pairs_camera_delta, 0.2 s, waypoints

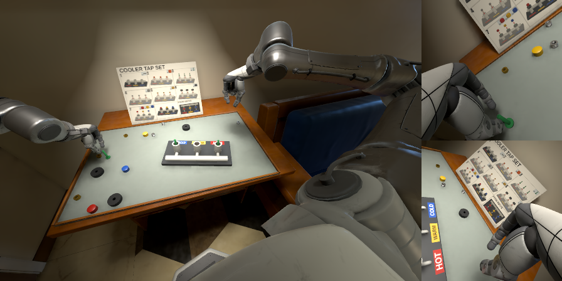R 84 -154 561, 0 71 70, -70 -50 51, 9, tips 16 33 134, 17 69 136, 7 47 80, -11 44 71. L -461 30 586, 0 71 70, 24 68 -69, 9, tips 16 -33 134, 16 -69 136, 7 -47 80, -11 -43 71. Base. Camera 508, 0 -71 -70

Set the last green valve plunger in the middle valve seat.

R: position x=+0 y=+0 z=+0 grip=-1 thumb thumb_x=+0 thumb_y=+0 thumb_z=+0 index index_x=+0 index_y=+1 index_z=+0 middle middle_x=+0 middle_y=+0 middle_z=+0 ring ring_x=+0 ring_y=+0 ring_z=-1 | L: position x=-1 y=+10 z=+10 rotation rx=-0.1 ry=+0.0 rz=+0.0 grip=-3 thumb thumb_x=+0 thumb_y=-3 thumb_z=+0 index index_x=+1 index_y=+4 index_z=+0 middle middle_x=+0 middle_y=+0 middle_z=+0 ring ring_x=+0 ring_y=+0 ring_z=+0 | base forward=+0 left=+0 turn_left=+0.0
